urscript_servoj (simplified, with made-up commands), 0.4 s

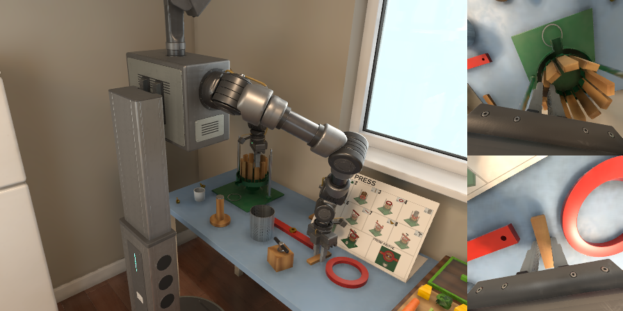R joints 56 52 -120 85 -32 -16 -49, 356 -440 774, 0 -1 -100, -19 -98 1, 23. L joints 82 2 -117 78 -61 -3 136, 510 48 945, 1 -1 -100, 52 85 0, 11. Torso joints 925. Base. Camera -642 -1034 1667, 62 67 -40, 74 -68 1
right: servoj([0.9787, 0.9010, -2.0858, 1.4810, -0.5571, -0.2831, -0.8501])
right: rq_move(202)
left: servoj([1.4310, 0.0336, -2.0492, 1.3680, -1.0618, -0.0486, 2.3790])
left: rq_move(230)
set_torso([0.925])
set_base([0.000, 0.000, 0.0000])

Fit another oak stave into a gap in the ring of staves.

right: servoj([1.0593, 0.9511, -2.1070, 1.6050, -0.6069, -0.3156, -0.8325])
right: rq_move(254)
left: servoj([1.4283, 0.0329, -2.0509, 1.3681, -1.0596, -0.0520, 2.3799])
left: rq_move(193)
